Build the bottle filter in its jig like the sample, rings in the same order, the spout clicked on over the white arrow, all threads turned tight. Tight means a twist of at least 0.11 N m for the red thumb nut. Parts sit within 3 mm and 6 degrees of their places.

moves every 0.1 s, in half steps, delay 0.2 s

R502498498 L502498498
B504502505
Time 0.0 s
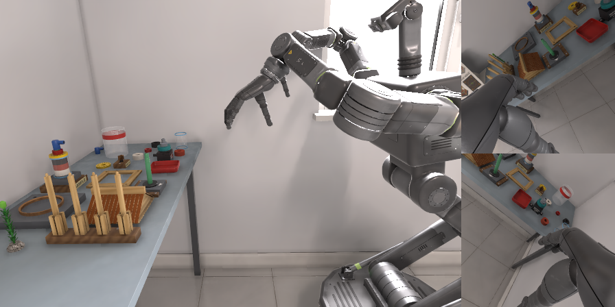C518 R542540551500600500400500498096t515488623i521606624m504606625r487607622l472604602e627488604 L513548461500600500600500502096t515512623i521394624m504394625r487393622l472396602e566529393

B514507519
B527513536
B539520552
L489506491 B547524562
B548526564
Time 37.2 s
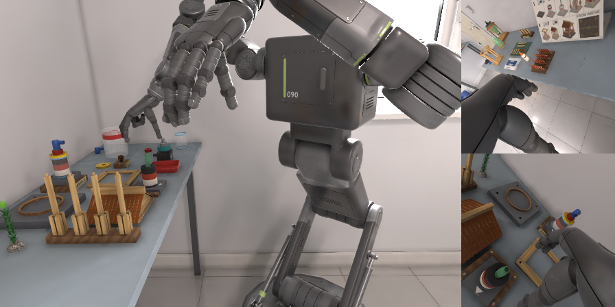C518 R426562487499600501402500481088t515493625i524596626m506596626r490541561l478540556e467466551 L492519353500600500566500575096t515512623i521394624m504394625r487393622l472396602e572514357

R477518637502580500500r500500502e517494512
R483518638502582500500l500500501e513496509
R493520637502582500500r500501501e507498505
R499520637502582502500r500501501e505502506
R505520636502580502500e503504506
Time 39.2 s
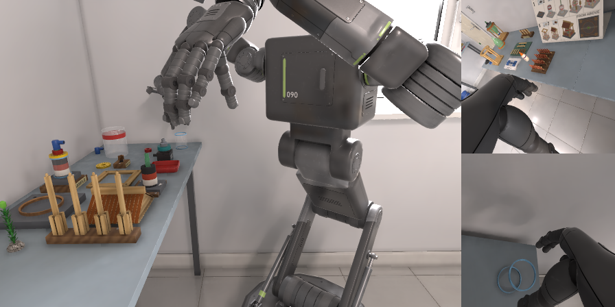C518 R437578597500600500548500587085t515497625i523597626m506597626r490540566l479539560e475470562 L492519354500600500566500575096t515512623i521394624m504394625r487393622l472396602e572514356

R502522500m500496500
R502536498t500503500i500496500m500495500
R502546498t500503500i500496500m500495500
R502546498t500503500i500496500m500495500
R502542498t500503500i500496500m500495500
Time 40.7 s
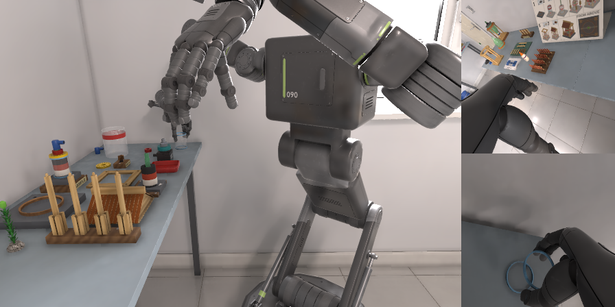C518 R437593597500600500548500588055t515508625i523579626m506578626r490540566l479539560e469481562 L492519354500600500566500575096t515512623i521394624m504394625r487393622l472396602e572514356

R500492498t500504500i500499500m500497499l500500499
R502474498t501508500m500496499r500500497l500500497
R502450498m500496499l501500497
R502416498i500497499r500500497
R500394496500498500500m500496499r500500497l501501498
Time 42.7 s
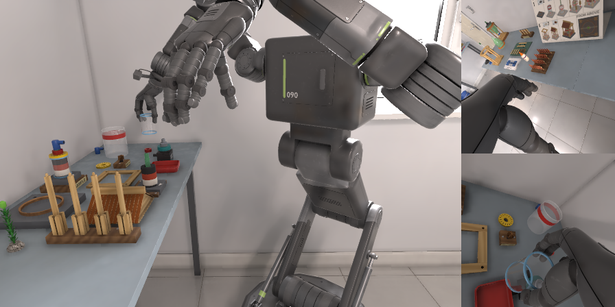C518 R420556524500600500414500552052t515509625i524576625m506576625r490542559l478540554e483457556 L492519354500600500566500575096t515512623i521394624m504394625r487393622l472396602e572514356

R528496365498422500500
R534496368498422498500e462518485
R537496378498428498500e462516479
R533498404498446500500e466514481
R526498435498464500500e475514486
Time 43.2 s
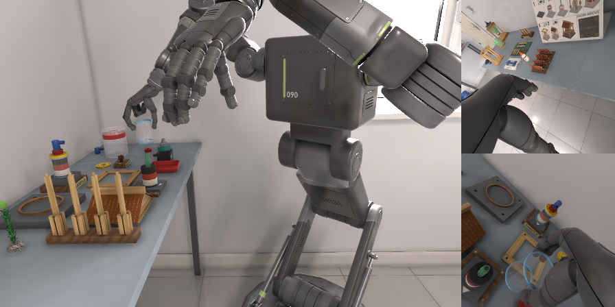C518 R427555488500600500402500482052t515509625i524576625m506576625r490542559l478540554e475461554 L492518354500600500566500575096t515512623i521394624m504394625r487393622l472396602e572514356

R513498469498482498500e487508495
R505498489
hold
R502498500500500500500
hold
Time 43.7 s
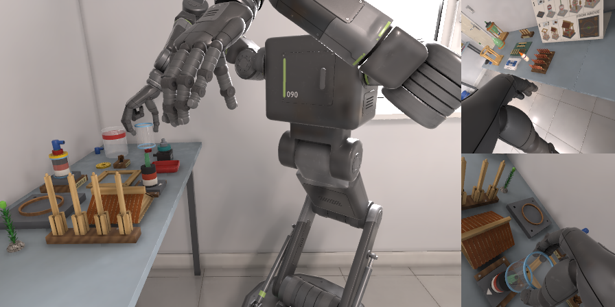C518 R431555476500600500408500460052t515509625i524576625m506576625r490542559l478540554e470464551 L492519354500600500566500575096t515512623i521394624m504394625r487393622l472396602e572514357

hold
R500520498502502502500
R498544498506502503500
R500560498
R500562500502500502500
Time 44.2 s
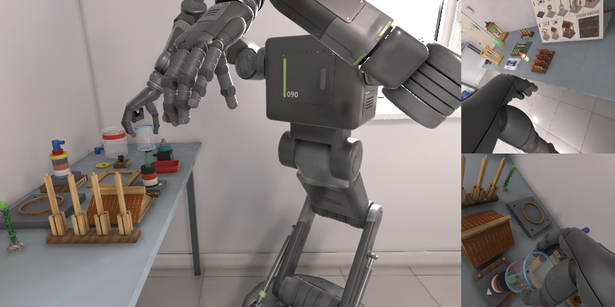C518 R430558476500600501408500460052t515509625i524576625m506576625r490542559l478540554e468465551 L492519354500600500566500575096t515512623i521394624m504394625r487393622l472396602e572514357

R502552500
R504540500
R504538500e482540500
R504546500t499506500m500497500e480550498
R502558500
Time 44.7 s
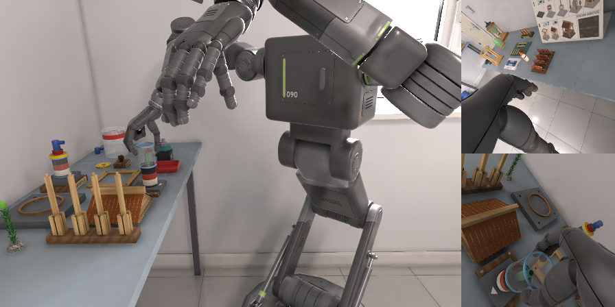C518 R430572476499600503408500460052t515509625i524576625m506576625r490542559l478540554e459480552 L492519354500600500566500575096t515512623i521394624m504394625r487393622l472396602e572514357

R502566500
R502554500
R502536500
R502516500
hold
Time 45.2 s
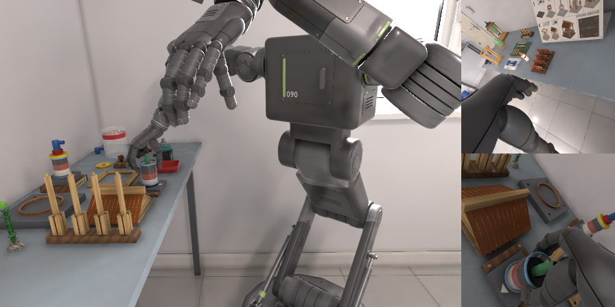C518 R430587476499600503408500460052t514509625i524576625m506576626r490542559l478540554e455500554 L492519354500600500566500575096t515512623i521394624m504394625r487393622l472396602e572514357

hold
hold
R502498500t501505500i500498500m500497499
Rt500502500i500499500m500499500
R502496500t500499500i500501500m500501500
R502490500i500501500m500501500
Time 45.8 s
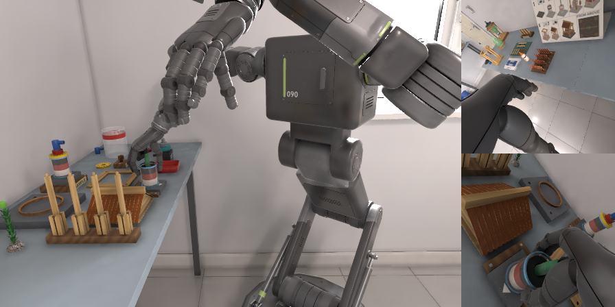C518 R430588476499600503408500460054t515508625i524577625m506576625r490542559l478540554e455501554 L492519354500600500566500575096t515512623i521394624m504394625r487393622l472396602e572514357

R502472500t500499500i500502500m500502500
R502450498t500498500i500503500m500503500
R504418498t500494500i500507500m500507500r500500501l500500501
R502396502t500489500i500514500m500515500r500500502l500499502e534374481
R491400511500506500500t500489500i500515500m500516500l500499504e547380486
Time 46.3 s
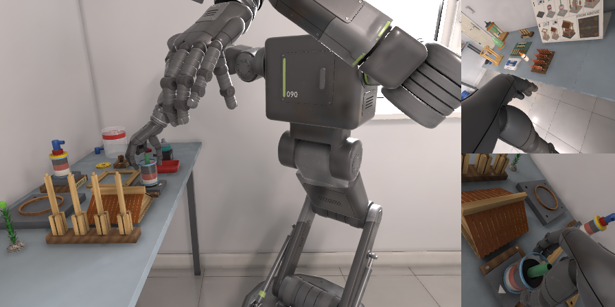C518 R430581476499600503408500460059t514505625i524580625m506580626r490542559l478540554e455494553 L492519354500600500566500575096t515512623i521394624m504394625r487393622l472396602e572514357

R474424525500514500500t501494500i500511500r500500502l501499504
R447458551500526500500t501500500r500500502l501500504
R423486574500536500500t500503500r500500502l501500502
R408512587498544500500r500500502e505498506
R404528591498546500500r500500502
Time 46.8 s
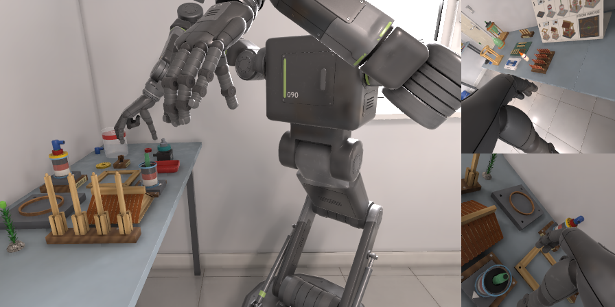C518 R422562484499600503404500473086t515495625i524597625m506596626r490541562l479539559e465469551 L492519354500600500566500575096t515512623i521394624m504394625r487393622l472396602e572514357

R406540591500546500500
R408546589500546500500r500500502
R410552589500546502500r500499501
R410554589500546502500r500499501e466570501
R410552585500544502500r500499501e468578501
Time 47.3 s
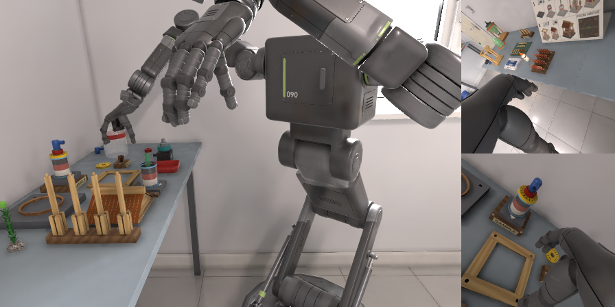C518 R397572508501600501401501514085t515497625i524597625m506597626r490541565l479539559e463474553 L492519354500600500566500575096t515512623i521394624m504394625r487393622l472396602e572514357

R409550583500542502500
R417546576500540502500
R426542571500536504500
R442534564500530502500
R459530552500524502500
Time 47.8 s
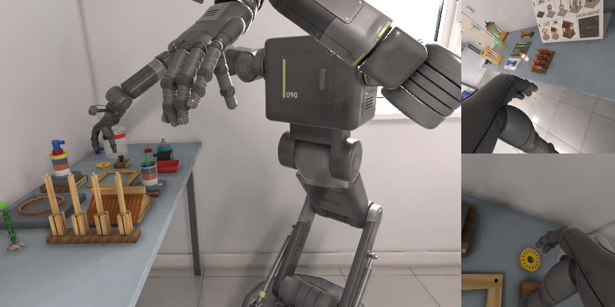C518 R373585530501600500414500550085t515497625i524597625m506597626r490540566l479539559e456497554 L492519354500600500566500575096t515512623i521394624m504394625r487393622l472396602e572514356

R477518528500516502500
hold
R500498500
hold
Rt500499500
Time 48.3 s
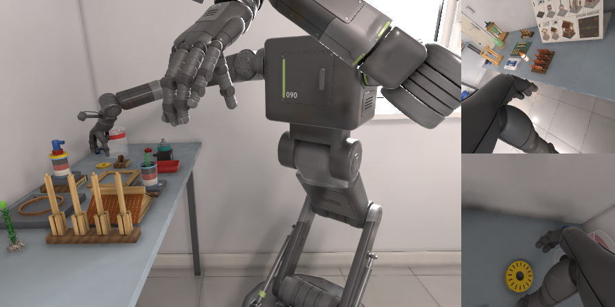C518 R365590539500600500422500563085t515497625i524597625m506597626r490540566l479539559e456524554 L492519354500600500566500575096t515512623i521394624m504394625r487393622l472396602e572514356

R502504500t500503500i500495500m500496500
R504514500
R504526498i500495500m500496500
R502536498502500502500t500503500i500495500m500495500
R502540500t500503500i500495500
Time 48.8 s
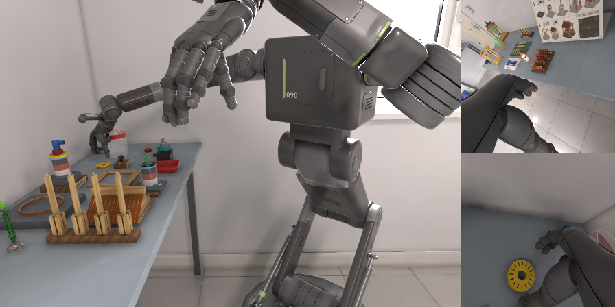C518 R365593539500600500422500563078t515500625i524592625m506593626r490540566l479539559e456525554 L492519354500600500566500575096t515512623i521394624m504394625r487393622l472396602e572514356

R502538500i500495500m500495500
R504530500t500503500i500495500m500495500
R504518500i500495500m500495500
R502506500t500502500i500495500m500495500
Rt500503500i500495500m500495500
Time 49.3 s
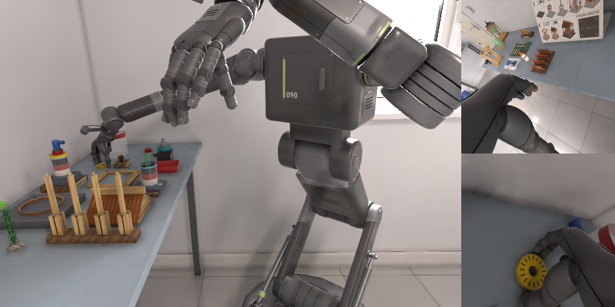C518 R365603538499600501422499563067t515504625i524585625m506586626r490540566l479539559e456533551 L492519354500600500566500575096t515512623i521394624m504394625r487393622l472396602e572514356

Ri500495500m500495500
Ri500495500m500495500
Rt500504500i500495500m500495500
Ri500495500m500494500
Ri500495500m500494500
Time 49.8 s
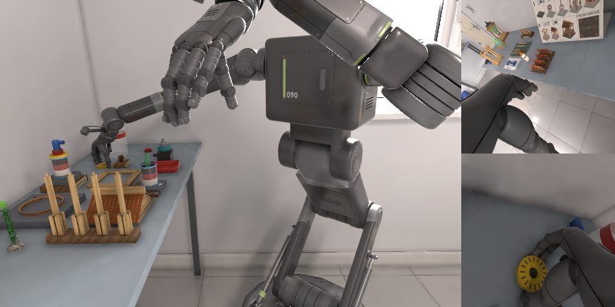C518 R365603538499600501422499563059t515504625i524577625m506579626r490540566l479539559e456534551 L492519354500600500566500575096t515512623i521394624m504394625r487393622l472396602e572514356

Rt501504500i500495500m500494500
Rt501500500i500495500m500494500
Rt501503500i500499500m500499499
R504498500t500509500i499498499m500498499r500500498l500500498
Rt500510500r500500497
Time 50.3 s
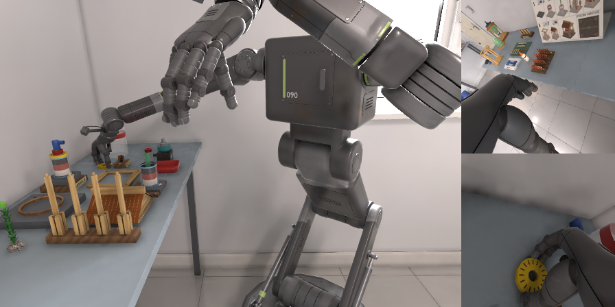C518 R365603539499600501422498563053t515504624i524571626m506572626r490540566l479539559e456534551 L492519354500600500566500575096t515512623i521394624m504394625r487393622l472396602e572514356

Rt500510500i499496499m500496499l501500497
Rr500500497
Rr500500497l501501498
Rl500500498
Rr500500497l500500498
hold
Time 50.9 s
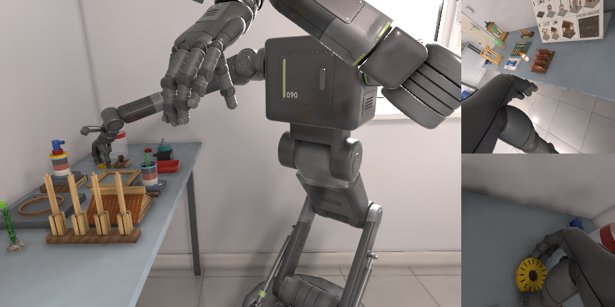C518 R365603538499600501422499563051t515506624i523572625m506573625r490540561l479540555e456534551 L492519354500600500566500575096t515512623i521394624m504394625r487393622l472396602e572514356

R502496502r500501498l500501498
R502492502
R504478498
R506458495t499509500i500496500r500501499l500501499
R521434484e500434524
R545416464e497386528
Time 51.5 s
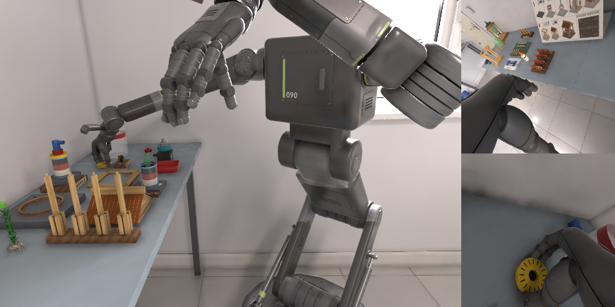C518 R365601538499600501422499563051t515506624i523572625m506573625r490541558l479540553e456533552 L492519354500600500566500575096t515512623i521394624m504394625r487393622l472396602e572514356

R568414437500498500500e489342513
R591428419e491342489
R602440412500498498500e498376480
R604450414
R604454412498498496500
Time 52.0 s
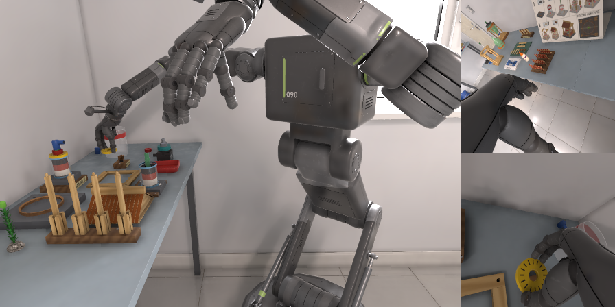C518 R380582524498600501422498562051t514506624i524571626m506573625r490542558l478541552e455502555 L492519354500600500566500575096t515512623i521394624m504394625r487393622l472396602e572514356

R604458412t501509500r500501499e501480494
R604458410e493500489
R606456408500498498500e486508483
R602458410e479490464
R598460412e476456438
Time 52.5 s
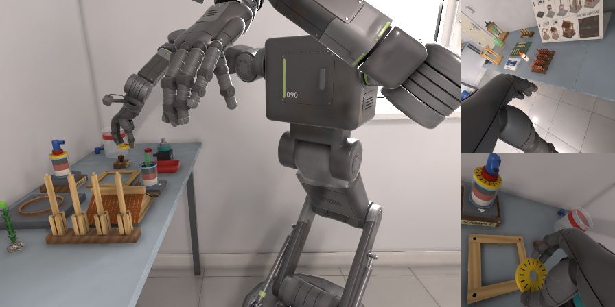C518 R406571501499600501421499561051t514506624i524571626m506573625r490542557l478541552e455490552 L492519354500600500566500575096t515512623i521394624m504394625r487393622l472396602e572514356

R581466426498498498500
R563474444
R539482466
hold
hold
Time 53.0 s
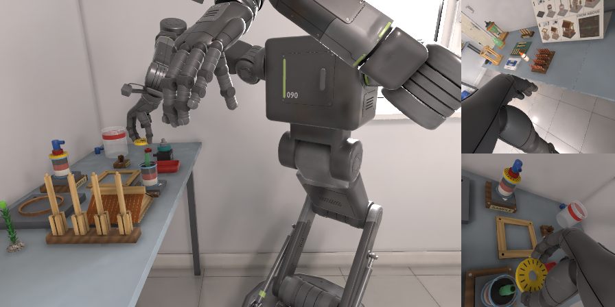C518 R427563482500600501420499560051t514506624i524571626m506573625r490542557l478541552e451482538 L492519353500600500566500575096t515512623i521394624m504394625r487393622l472396602e572514356

hold
R504500498
R507510487498500502500
R510524477499498506500
R510532479
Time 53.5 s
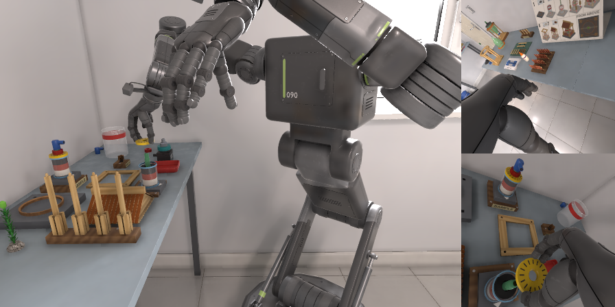C518 R428563481500600500420500560051t514506624i524571626m506573625r490542557l478541552e450480536 L492519354500600500566500575096t515512623i521394624m504394625r487393622l472396602e572514357

R509536485498500502500t502509500
R503532494
R502526500
R502530502
R504538502
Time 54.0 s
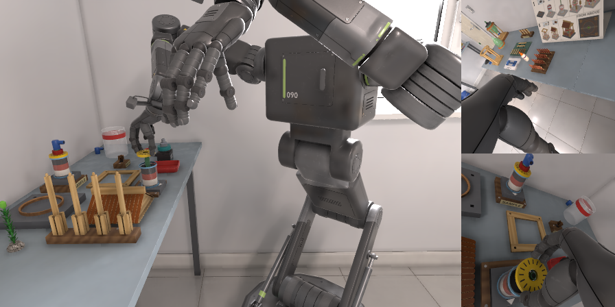C518 R429572477497600499420499560051t515506624i524572626m506573625r490542557l478541552e447481527 L492519353500600500566500575096t515512623i521394624m504394625r487393622l472396602e572514357

R504534500
R502524500
R502510500
R502502500t499508500
hold
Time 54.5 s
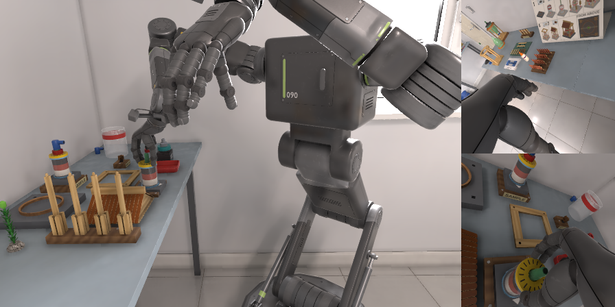C518 R429580477497600499420499560051t515506624i524572626m506573625r490542557l478541552e444484523 L492519353500600500566500575096t515512623i521394624m504394625r487393622l472396602e572514356

hold
R502498500t500506500i500497499m500497500
Rt500502500i500499500m500499500
R502496500500500502500t500499500i500501500m500501500
R502492502i500502500m500501500
R504474502t501498500i500502500m500502500
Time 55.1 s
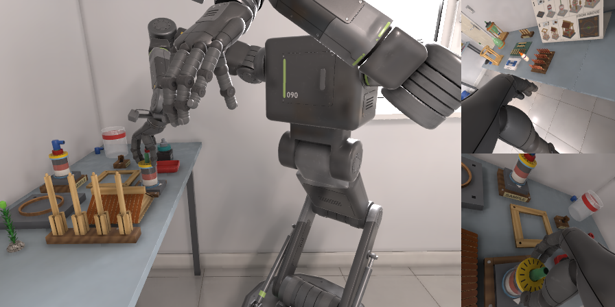C518 R429580477498600499420499560052t514506624i524572626m506573625r490542557l478541552e444484523 L492519354500600500566500575096t515512623i521394624m504394625r487393622l472396602e572514357

R504452502t501498500i500503500m500503500
R503428506t500497500i500504500m500504500
R498416518500502500500t500499500i500508500m500508500r500499502l501498502
R487426549500508500500t500502500i500509500m500507500r500498506l501497503
R479452576502512500500t500505500l500499505
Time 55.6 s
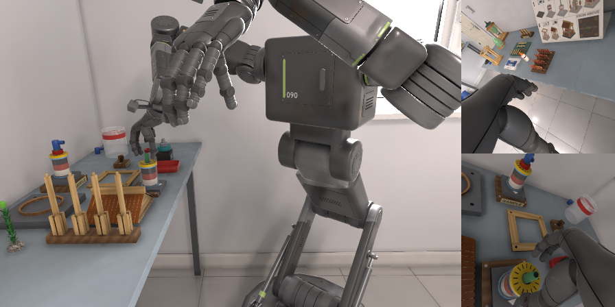C518 R429572478497600499420498560058t515503624i524575626m506577626r490542557l478541552e447481528 L492519354500600500566500575096t515512623i521394624m504394625r487393622l472396602e572514356

R478480582502512498500t500506500l500500504e531562598
R481500574502512500500t500505500r499500503e530530567
R480508570502512500500r500500502l500500502e536470537
R479510578502512500500t500502500r500500502l500500502e544426518
R473518599502516500500r500500502e548428518
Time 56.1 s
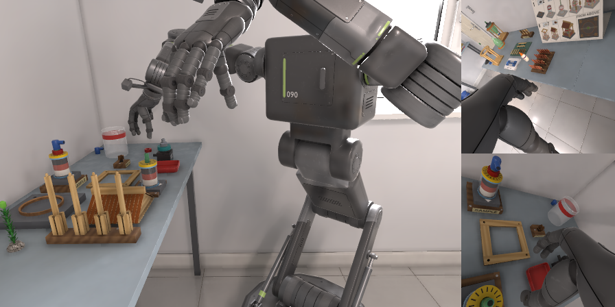C518 R424562494498600499425499566061t515508624i524584626m506583626r490540563l479539557e456489551 L492518354500600500566500575096t515512623i521394624m504394625r487393622l472396602e572514357

R469528619502518500500e546444518
R466538630500520500500e538460515
R464540630500520500500
R466540626502520500500
R467540624502518500500i500499500
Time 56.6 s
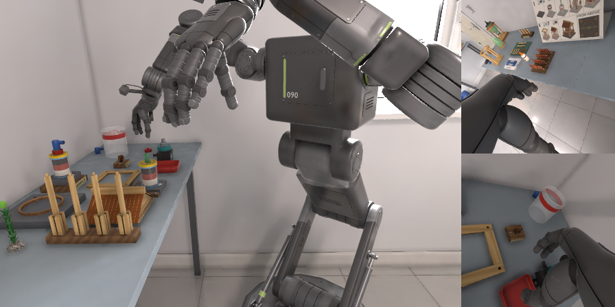C518 R415569525498600499437500577059t515510624i524584626m506584626r490540566l478539559e468472557 L492519354500600500566500575096t515512623i521394624m504394625r487393622l472396602e572514357

R468540626502518500500
R468538626502520500500
R469540621502520500500
R469540621502518500500
R471538617502518500500
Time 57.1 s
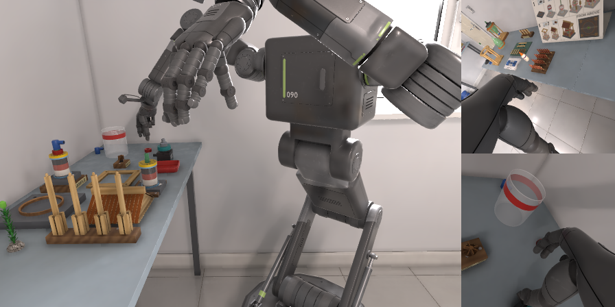C518 R406581558499600500451500587059t515510624i524583626m506584626r490540566l478539559e468475559 L492519354500600500566500575096t515512623i521394624m504394625r487393622l472396602e572514356

R473532603500516500500
R481524576500512500500
R488514547502508500500
R496504520
hold
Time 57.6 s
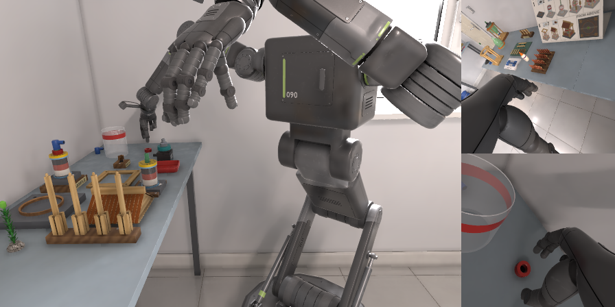C518 R400589583500600500462500593059t515510624i524583626m506584626r490540566l478539559e465484560 L492519354500600500566500575096t515512623i521394624m504394625r487393622l472396602e572514356

hold
hold
R502508498t500505500i500496500m500495500
R502520498
R502532498t500505500i500495500m500495500
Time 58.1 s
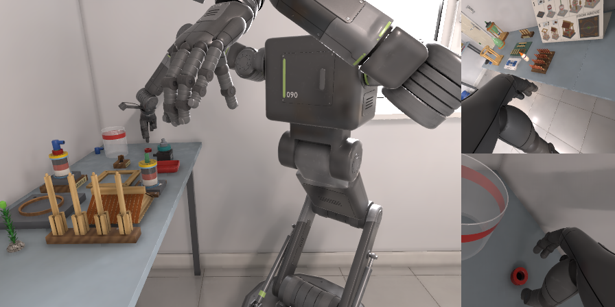C518 R399590586500600501464499593059t515510624i524583626m506584626r490540566l478539559e464485560 L492519354500600500566500575096t515512623i521394624m504394625r487393622l472396602e572514356

R502540496t500504500i500494500m500495500
R502540498t500504500i500494500m500495500
R502536498t500504500i500494500m500495500
R502524500t500504500i500493500m500495500
R502514500t500504500i500493500m500494500
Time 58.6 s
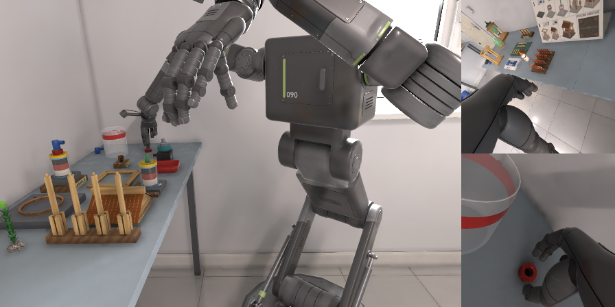C518 R399599585500600500464500593044t515516624i524575626m506576626r490540566l478539559e462492560 L492519354500600500566500575096t515512623i521394624m504394625r487393622l472396602e572514356

Rt500504500i500493500m500494500
Rt500504500i500493500m500494500
Rt499504500i500493500m500494500
Rt499504500i499493500m500494500
Rt500499500i499499499m500494500
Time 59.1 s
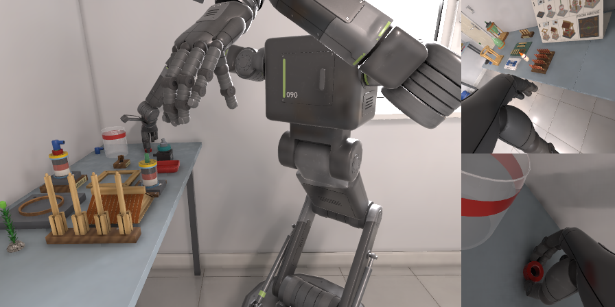C518 R399603586500600501464500593029t516522624i524565626m506567626r490540566l478539559e461495560 L492519354500600500566500575096t515512623i521394624m504394625r487393622l472396602e572514356

R502498498t501505499i499496499m500498499
Rt501513498i499494498m500497498r500500498l501500499
R502498498498500500500t501518496i499492498m500496497r500500497l501500497
Rt501514497i499493498m500496498
Rr500500497l501500497
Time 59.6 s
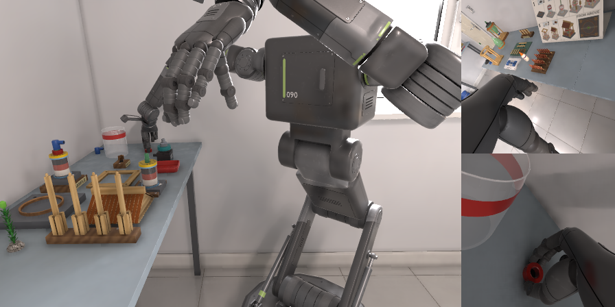C518 R399603585500600501464499593026t515522625i524562626m506563626r490540566l478539559e461495560 L492519354500600500566500575096t515512623i521394624m504394625r487393622l472396602e572514356

R502494500m500495498r500500497
R502474498i499492497l500500498
R504448496500498500500t501513497r500500497l500500498
R506422483500486500500m499494498l500500498
R511406467500470500500t502514497i498492498r500501497l500501498
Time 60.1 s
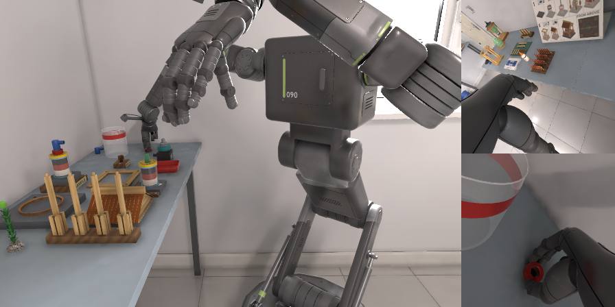C518 R399601585500600500464500593024t515523624i524562626m507563625r490540561l479539555e461494560 L492519354500600500566500575096t515512623i521394624m504394625r487393622l472396602e572514356

R517406444500448500500l500501498
R523416426500432500500t502516496i498491497m500494497r500501498
R528430415500422500500t502517496m500493497r500501498l500501499
R528446413500420500500l500501499
R528460411498418500500t501517496r499501499l500501499
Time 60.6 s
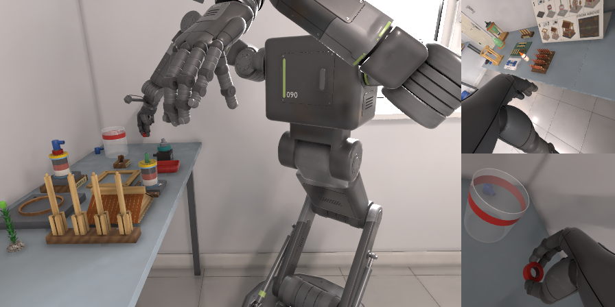C518 R402580575500600500434500575024t515523624i524562626m506563625r490541557l478540552e471472559 L492519354500600500566500575096t515512623i521394624m504394625r487393622l472396602e572514356

R528466411498416498500
R528472411500416498500
R526476409500416500500
R526480409498416500500
R528482411498418500500
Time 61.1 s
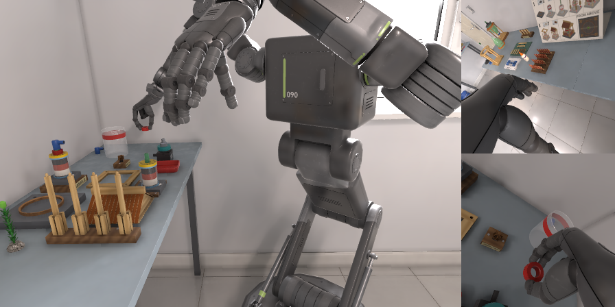C518 R409569552500600500401500511024t515523624i524562626m506563625r490542556l478542551e483461560 L492519354500600500566500575096t515512623i521394624m504394625r487393622l472396602e572514356

R528484411500420498500
R526486409500418498500
R526488411498418500500e476502484
R526488411498418500500e473508486
R526486413500418500500e466508481
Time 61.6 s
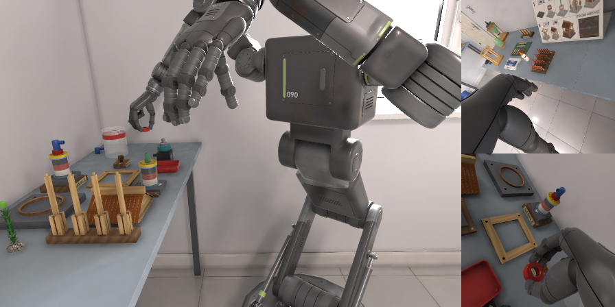C518 R416564526500600500425500434024t515523624i524562626m506563625r490542556l478542551e481458555 L492519354500600500566500575096t515512623i521394624m504394625r487393622l472396602e572514356

R528488411500418498500e459510474
R528488411498418498500
R528488411498418500500
R528486411498418500500
R528486413500420500500
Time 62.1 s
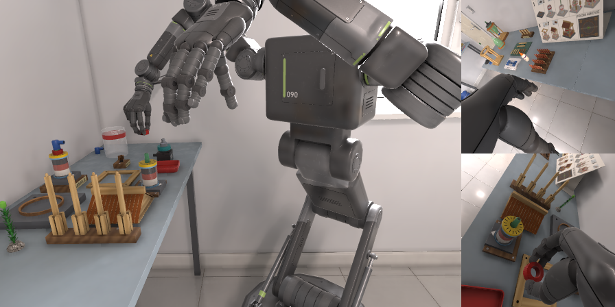C518 R423562503501600500492500400024t515523624i524562626m506563625r490542556l478542551e471460548 L492519354500600500566500575096t515512623i521394624m504394625r487393622l472396602e572514356

R528486415500422500500
R527488419500428498500
R522490436498442498500
R516492454498460500500
R510494477498480500500
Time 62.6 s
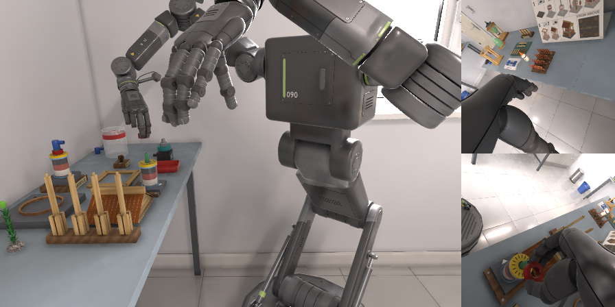C518 R429559483501600501553501415024t515523624i524562626m506563625r490542556l478542551e460464538 L492519354500600500566500575096t515512623i521394624m504394625r487393622l472396602e572514356

hold
R504496500498500500500
hold
hold
hold
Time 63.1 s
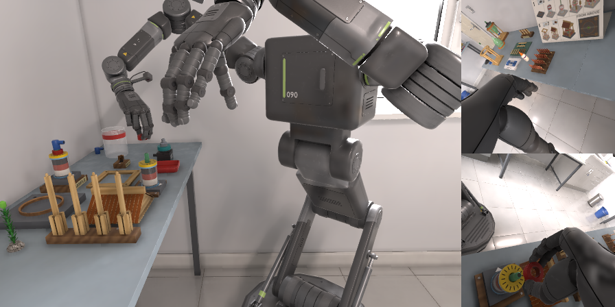C518 R430558477501600500568500427024t515523624i524562626m506563625r490542556l478542551e457466534 L492519354500600500566500575096t515512623i521394624m504394625r487393622l472396602e572514356

R506522499502500500500
R508544499
R508554499502500500500
R506548499
R504542502
